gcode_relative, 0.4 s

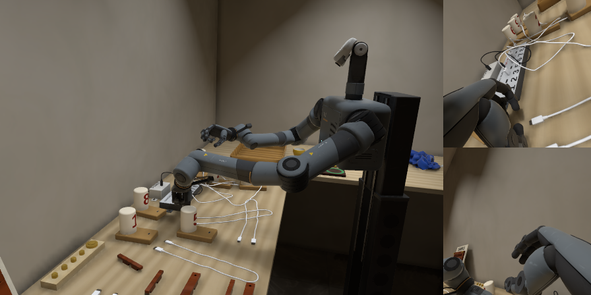R 592 -107 260, 33 87 -37, 82 -7 56, 34, tips 17 22 124, 26 72 125, 6 72 125, -13 40 67. L 684 109 40, 0 0 -100, -33 94 0, 11, tips 17 -27 108, 26 -66 109, 6 -44 75, -13 -40 67. Base. Camera 553 1278 607, 0 -97 -26, -100 0 3

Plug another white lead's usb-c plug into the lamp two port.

T2 G91 G1 X-3.7 Y-2.3 Z-8.0 A0.0 B0.0 C0.0 S11.5
